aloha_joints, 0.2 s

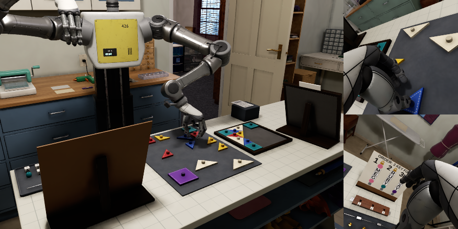R joints 73 71 -29 115 -102 102 -126, 531 -239 1318, 0 0 -100, 100 0 0, 104, tips 9 -10 133, 25 112 135, 7 113 135, -11 113 131. L joints 61 48 -95 116 36 -96 143, 572 219 883, 0 0 -100, -62 -78 0, 24, tips 15 -30 134, 26 -70 135, 7 -71 135, -11 -43 71. Torso joints 824. Base. Camera 1603 -327 1423, -86 37 -35, 39 92 0
[1.071, 0.838, -1.665, 2.024, 0.634, -1.672, 2.501, 0.23, 0.015, -0.030, 0.134, 0.026, -0.070, 0.135, 0.007, -0.071, 0.135, -0.011, -0.043, 0.071, 1.268, 1.248, -0.500, 2.010, -1.785, 1.783, -2.207, 1.00, 0.009, -0.010, 0.133, 0.025, 0.112, 0.135, 0.007, 0.113, 0.135, -0.011, 0.113, 0.131, 0.824, 0.000, 0.000, 0.000]

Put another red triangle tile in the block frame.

[1.104, 0.695, -1.645, 1.938, 0.680, -1.716, 2.514, 0.24, 0.015, -0.030, 0.134, 0.026, -0.070, 0.135, 0.007, -0.071, 0.135, -0.011, -0.044, 0.071, 1.268, 1.249, -0.498, 2.011, -1.783, 1.783, -2.207, 1.00, 0.009, -0.010, 0.133, 0.025, 0.112, 0.135, 0.007, 0.113, 0.135, -0.011, 0.113, 0.131, 0.824, 0.000, 0.000, 0.000]
